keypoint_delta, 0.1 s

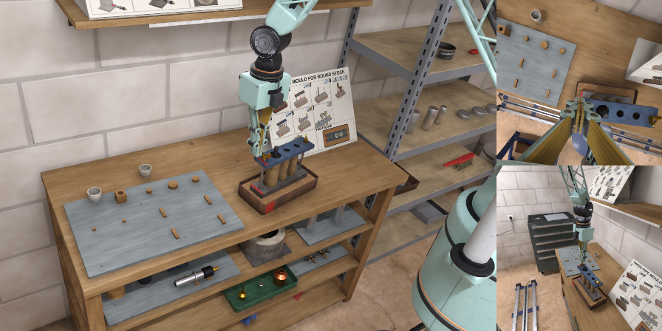R 110 739 1086, 2 100 -1, 76 -1 65, 0. Camera 947, 7 59 80, 99 -11 0

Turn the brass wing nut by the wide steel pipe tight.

R509500515497500501497500501
